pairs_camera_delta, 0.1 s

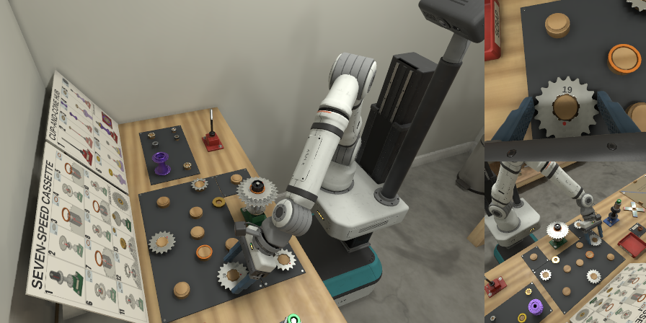R -23 279 798, -60 70 40, -26 -64 72, 78. Camera 762, 3 -75 -66

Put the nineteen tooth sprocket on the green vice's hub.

position x=+0 y=-4 z=-3 rotation rx=+0.0 ry=-0.2 rz=-0.2 grip=-9
